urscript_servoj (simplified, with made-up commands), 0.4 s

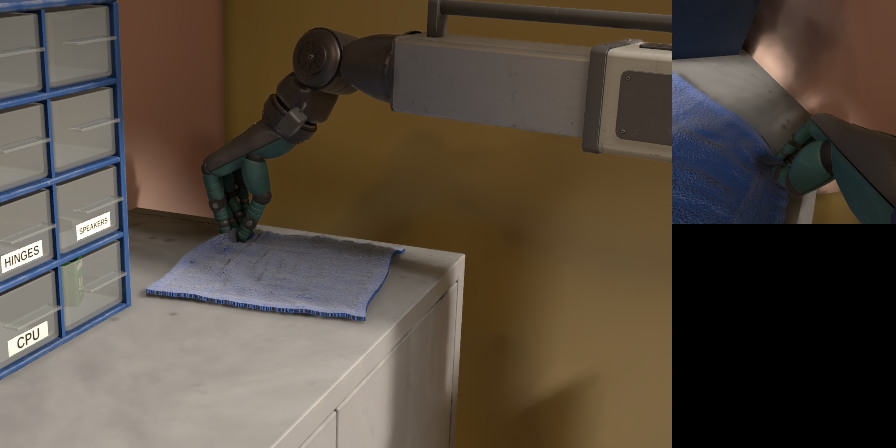R joints 65 90 192 13 -56 -22, 417 -680 16, 0 0 -100, 68 -73 0, 0, tips 15 40 121, 20 57 122, 3 52 124, -12 49 120, -28 51 106. Torso joints 613. Camera 884 361 363, -48 -83 -28, -87 50 2
servoj([1.1368, 1.5757, 0.192, 0.2284, -0.9719, -0.3865])
rq_move(255)
set_thumb([0.015, 0.040, 0.121])
set_index([0.020, 0.057, 0.122])
set_middle([0.003, 0.052, 0.124])
set_ring([-0.012, 0.049, 0.120])
set_little([-0.028, 0.051, 0.106])
set_torso([0.613])

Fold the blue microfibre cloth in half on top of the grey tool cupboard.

servoj([1.1504, 1.6465, 0.166, 0.2277, -1.0442, -0.3822])
set_thumb([0.018, 0.059, 0.113])
set_index([0.020, 0.050, 0.120])
set_middle([0.004, 0.043, 0.120])
set_ring([-0.012, 0.049, 0.119])
set_little([-0.028, 0.051, 0.107])
